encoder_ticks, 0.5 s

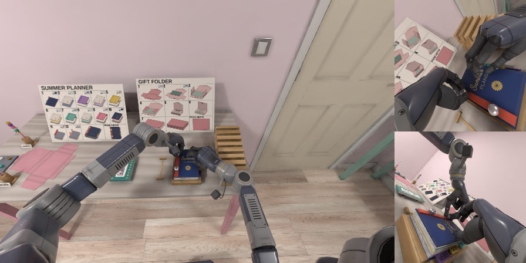R joints -39 6 39 82 87 -45 -93, 538 -19 77, 55 55 -64, 45 45 77, 24, tips 15 27 124, 24 66 126, 6 66 125, -10 40 66, -21 39 60. L joints 28 56 -75 75 52 -57 1, 580 52 68, 0 1 -100, -76 65 1, 7, tips 23 -36 123, 23 -62 125, 5 -54 123, -9 -40 60, -21 -40 55. Torso joints 600. Base. Camera 113 -5 664, 71 -6 -70, -8 -100 0
1607,2112,2497,2982,3033,1531,992,24,15,27,124,24,66,126,6,66,125,-10,40,66,-21,39,60,2366,2684,1194,2898,2644,1400,2055,7,23,-36,123,23,-62,125,5,-54,123,-9,-40,60,-21,-40,55,600,0,0,2048

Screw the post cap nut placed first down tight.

1607,2112,2496,2976,3032,1532,989,36,15,16,126,24,66,125,6,66,125,-10,40,65,-21,39,60,2370,2698,1187,2879,2716,1417,1963,0,12,-61,112,20,-43,118,6,-49,120,-10,-42,56,-21,-41,51,599,0,0,2048
